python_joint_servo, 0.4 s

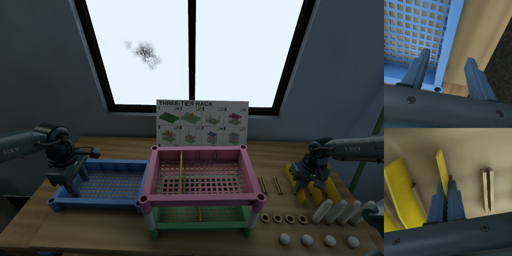R joints 80 76 -124 73 -77 47 -164, 358 -570 60, 0 1 -100, 40 92 1, 3. L joints 89 19 -117 58 -76 66 -77, 584 168 159, 0 0 -100, -92 40 0, 50. Torso joints 483. Base. Head -22 37. Camera 110 -32 665, 75 -29 -60, -37 -93 0
right.servo_j([1.389, 1.321, -2.173, 1.277, -1.341, 0.814, -2.855])
right.gripper.move(0.003)
left.servo_j([1.553, 0.338, -2.048, 1.019, -1.323, 1.154, -1.343])
left.gripper.move(0.050)
torso.move(0.483)
base.move(0.000, 0.000, 0.000)
head.move(-0.376, 0.640)

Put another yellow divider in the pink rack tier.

right.servo_j([1.412, 1.340, -2.167, 1.299, -1.362, 0.838, -2.844])
right.gripper.move(0.000)
left.servo_j([1.554, 0.338, -2.048, 1.020, -1.324, 1.153, -1.343])
